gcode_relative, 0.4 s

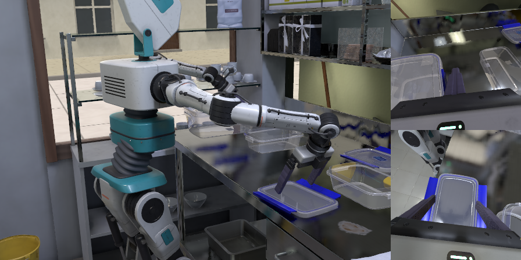R 244 -626 53, 6 50 -87, 99 -12 0, 128. L 674 45 144, 63 -34 -70, -37 -92 12, 0. Camera -808 -1502 592, 58 78 -25, 80 -60 -3

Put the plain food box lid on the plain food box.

T1 G91 G1 X0.9 Y0.1 Z-10.6 A0.0 B0.0 C0.0 S95.0
